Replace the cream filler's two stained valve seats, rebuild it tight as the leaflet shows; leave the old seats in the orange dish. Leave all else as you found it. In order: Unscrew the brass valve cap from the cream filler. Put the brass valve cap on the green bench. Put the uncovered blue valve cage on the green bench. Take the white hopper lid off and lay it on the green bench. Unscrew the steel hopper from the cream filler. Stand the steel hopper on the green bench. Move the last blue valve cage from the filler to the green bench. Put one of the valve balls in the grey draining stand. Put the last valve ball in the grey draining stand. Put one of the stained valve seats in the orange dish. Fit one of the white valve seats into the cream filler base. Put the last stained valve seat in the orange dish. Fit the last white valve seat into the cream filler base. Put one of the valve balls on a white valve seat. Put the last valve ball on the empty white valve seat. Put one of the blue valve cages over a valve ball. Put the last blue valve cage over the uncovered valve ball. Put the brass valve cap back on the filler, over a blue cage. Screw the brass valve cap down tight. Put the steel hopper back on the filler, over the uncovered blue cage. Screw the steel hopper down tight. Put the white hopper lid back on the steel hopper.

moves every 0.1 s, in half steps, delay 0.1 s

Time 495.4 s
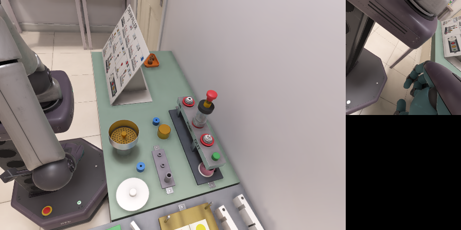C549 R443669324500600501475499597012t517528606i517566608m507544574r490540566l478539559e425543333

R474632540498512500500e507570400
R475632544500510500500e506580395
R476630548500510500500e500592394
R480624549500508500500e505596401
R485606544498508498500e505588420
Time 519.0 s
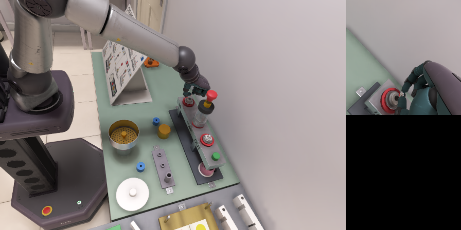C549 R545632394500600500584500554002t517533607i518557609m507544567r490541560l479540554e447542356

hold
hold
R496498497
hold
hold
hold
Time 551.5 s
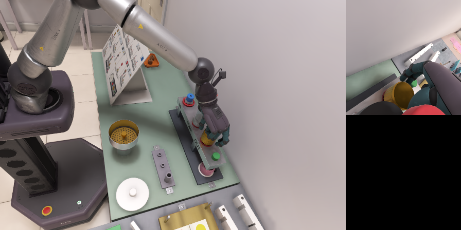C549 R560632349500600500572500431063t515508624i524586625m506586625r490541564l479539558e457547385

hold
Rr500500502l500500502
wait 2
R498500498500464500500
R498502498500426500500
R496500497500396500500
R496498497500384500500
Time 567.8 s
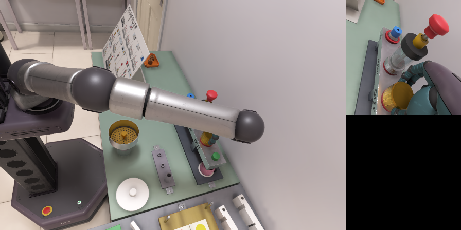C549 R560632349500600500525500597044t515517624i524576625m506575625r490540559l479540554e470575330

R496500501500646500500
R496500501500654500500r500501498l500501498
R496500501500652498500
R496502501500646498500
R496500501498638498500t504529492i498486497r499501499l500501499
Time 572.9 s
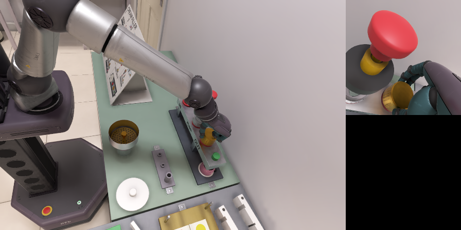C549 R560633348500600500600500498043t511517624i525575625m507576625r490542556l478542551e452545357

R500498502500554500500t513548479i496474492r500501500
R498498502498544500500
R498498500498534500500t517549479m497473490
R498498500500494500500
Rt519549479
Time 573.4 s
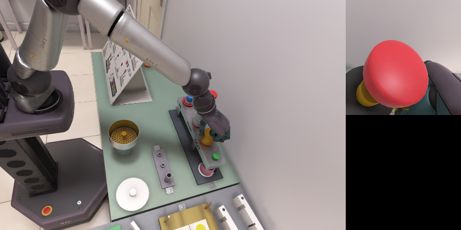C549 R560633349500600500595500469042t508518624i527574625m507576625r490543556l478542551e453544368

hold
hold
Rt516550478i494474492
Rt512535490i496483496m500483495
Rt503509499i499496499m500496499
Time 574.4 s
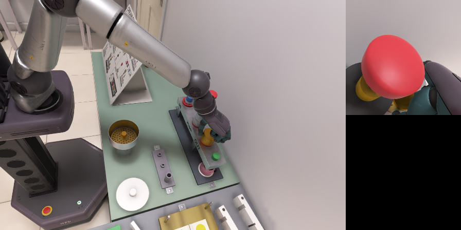C549 R560633349500600500597500477059t512509624i526582625m505583626r490542557l478541552e453544364

Rt503495501i498507500m501506500r500500505l501498505
Ri498499500r500500503l501500503
Rt501503500r500500502l500500503
Rr500500502l500500502
Ri500499500r500500502
Rr500500502l500500501
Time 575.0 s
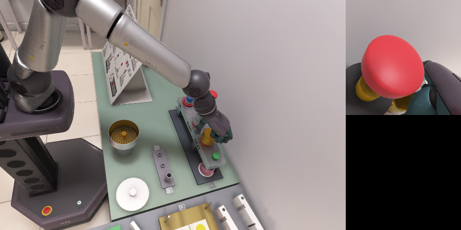C549 R560632349500600501597500477070t515505624i524589626m506589626r490541564l478540558e453544364

R498494500r500500502l500500501
R496476499
R494456499500496498500r500499501
R488440500498486498500r500499501
R478438498500474498500l501499501
R460450498500464500500
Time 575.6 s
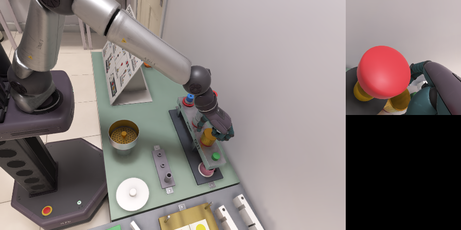C549 R559627349500600500598500481069t515505624i524589625m506589626r490540566l478540559e449542363

R444466495500456500500
R431482497500452500500
R425492498500448500500
R423496497500448500500
R423500497500448500500
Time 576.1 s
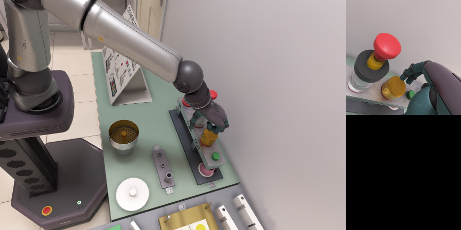C549 R548621348500600500600500510069t515505624i524589625m506589626r490540566l479539560e438539354

R423500497500448500500
R421504497500448500500
R421504497500448500500
R422504495500448500500
R423504497502448500500
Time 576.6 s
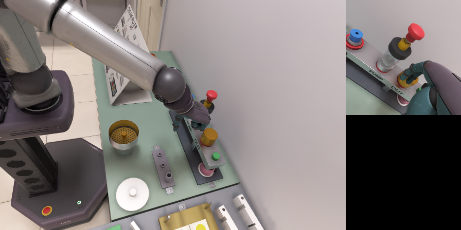C549 R534622348500600500590500543069t515505624i524589625m506589626r490540566l479539560e429538348

R423506497502448500500
R423506497502448500500
R423506497500448500500
R423508497500448500500
R423508497500448500500
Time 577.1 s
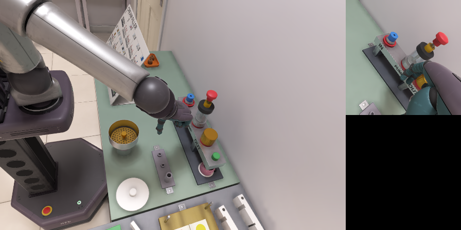C549 R519623347500600500571500571069t515505624i524589625m506589626r490540566l479539560e423537345

R423508495500448500500
R423508495500448500500e479504482
R423508497500448500500e481504484
R423510497500448500500
R423510497502448500500
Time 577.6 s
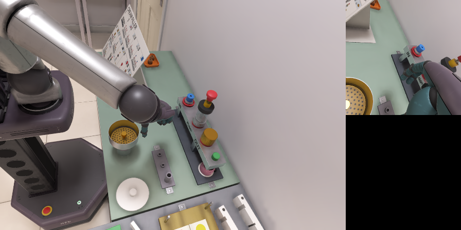C549 R505625346501600500543500590069t515505624i524589625m506589626r490540566l479539560e419538343

R423510497500448502500
R423510495500448502500
R425510498500450502500
R429510498500452500500
R439508498500460500500
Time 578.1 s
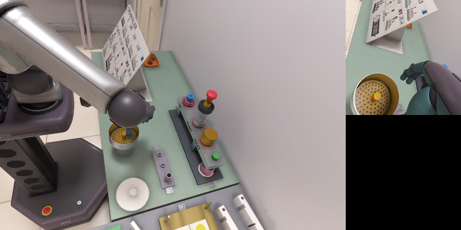C549 R491627346501600500510500600069t515505624i524589625m506589626r490540566l479539560e416537342

R460504498500472500500
hold
hold
hold
hold
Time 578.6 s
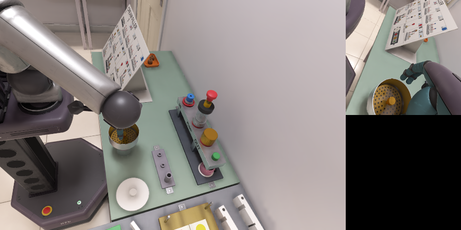C549 R484628345501600500494500600069t515505624i524589625m506589626r490540566l479539560e415537343

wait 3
R500500502
hold
hold
Ri500501500
Rt500493500i500509498m500504499r500500502
Rt500479497i499524493m500517496r499504520l501498507
Rt500467489i498530488m499528490r496532545l498511534
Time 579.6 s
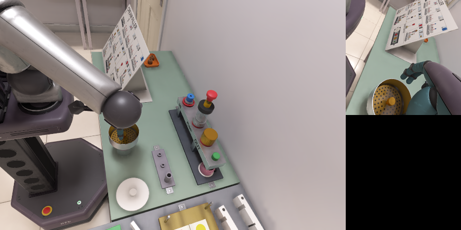C549 R485628346501600500494500600084t515497624i524598624m506594625r490540571l479538561e415537343

Rt499467483i497528486m498535484r494571542l493549544
Ri498520487r497584518l490585517
Rt500490490m499515491r501557498l490573494
Rr503522493l497539482
Rm500502499r502510494l500510490
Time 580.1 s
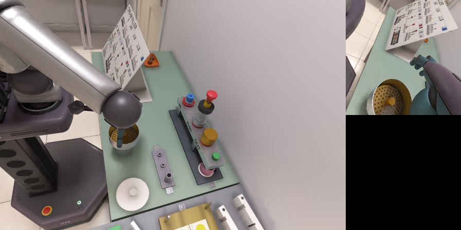C549 R485628346501600500494500600096t515464607i521629607m504630608r487623609l468619590e415537343

R500504500t500505505i500492507m500491507r500496505l503493507
R504514501t500512510i500488510m500488510r500492508
R506526501i500489509m500488510l502492508
R506538501t500510507i500495504m500495504r500495504
R504542501i500495503m500495503r500497502
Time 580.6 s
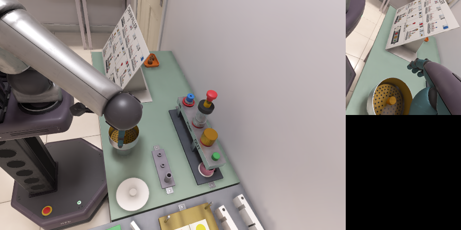C549 R485631346501600500495500600096t515475616i521618616m504618619r488617616l472613596e417538341

R502544502t501502501i500497501m500498500
R500538502t500492495i500499501m500498501r500498501l500499501
R500526502t500498499i500490506m500488506r500488505l500490507
R500514500500500500500t500509505m500489506r500488505
Rt500511506i500488506m500489505r500489504l501487508
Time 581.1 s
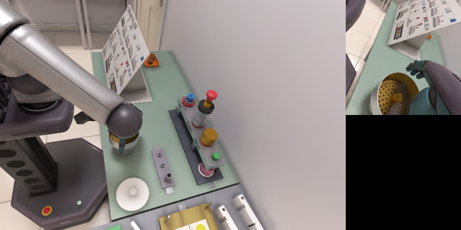C549 R486638346500600500495500600096t515476617i521609622m504608624r488607620l472605602e419540337

Rt500510505i500489503m500490501r500492501
Rt500509504i500491502m500494501r500494500l500496502
Rt500510503i500504499m500495500r500495500l500498501
Rt500503500i500498500r500495500l500498501
R498500500t500520503i500483502m500492500r500495500l500498501
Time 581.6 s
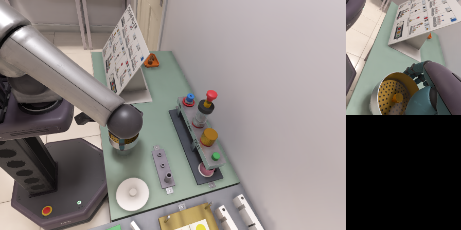C549 R486638346500600500495500600096t515488623i521605624m504601625r488597621l472596606e419540337

Rt501537502i499471503m500485500
Rt502549500i499470502m500482500
R500492500
R502474502r500492501
R510454510t501542501i499473502m500483500r500492501
R535436531500498500500t501541501i499473502
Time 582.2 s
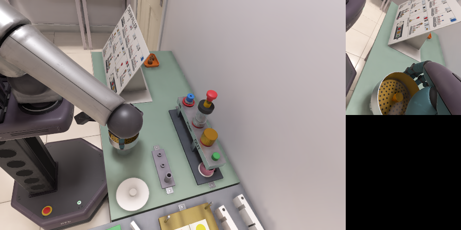C549 R486636346500600500495500600095t516490623i521601625m504600625r487593622l472595607e418539338

R559426552t500544500i499472502r501494500
R584430571t499547500
R598434582t499547499m501483499
R603434587
R603428587500498500500
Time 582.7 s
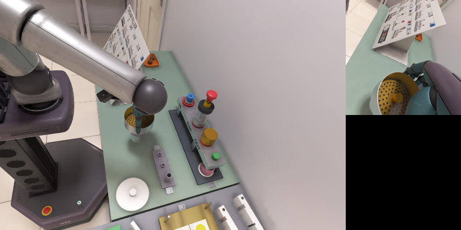C549 R501623358500600500494500600095t516490623i521600625m504599625r487593622l472595607e425540340

R600420585
R596414582t498545500
R594410582
R592408581
R594410582502498498500
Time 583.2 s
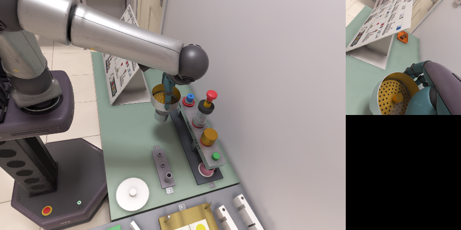C549 R520608374500600499493500600095t515490623i521600625m504599625r487593622l472595607e439544341

R596416584
R600430585
R600450585
R587482574
R568512560
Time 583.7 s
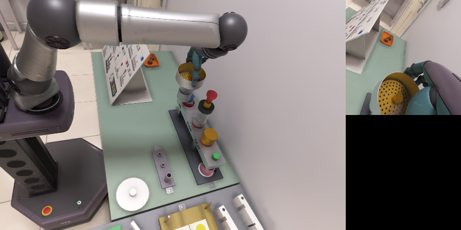C549 R539596390500600501492499600095t515490623i522600625m504599625r487593622l472595607e459553347

R540536536
R519546518
R505546505
R500542500
R498538500
